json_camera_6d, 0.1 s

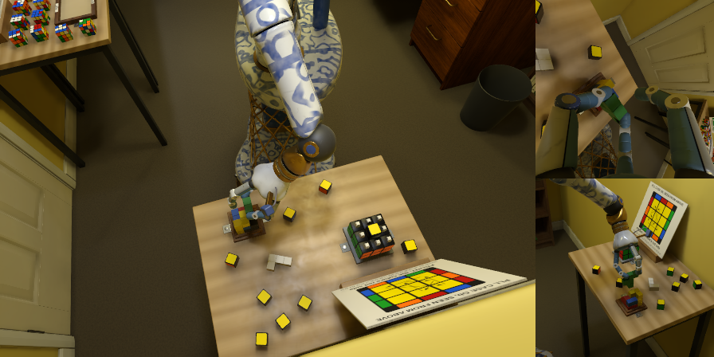R -58 62 798, -61 52 60, -61 -79 7, 40, tips 0 -29 147, 21 12 145, -26 15 146. Camera 879, -7 -47 -88
{"arm": {"position": [-0.058, 0.062, 0.798], "rotation": [-0.512, 0.328, -0.794, -0.609, -0.790, 0.066], "gripper": 0.040, "thumb": [0.000, -0.029, 0.147], "index": [0.021, 0.012, 0.145], "middle": [-0.026, 0.015, 0.146]}}

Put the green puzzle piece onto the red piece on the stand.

{"arm": {"position": [-0.057, 0.061, 0.798], "rotation": [-0.510, 0.327, -0.796, -0.610, -0.790, 0.066], "gripper": 0.025, "thumb": [0.000, -0.025, 0.146], "index": [0.022, 0.013, 0.145], "middle": [-0.023, 0.010, 0.145]}}
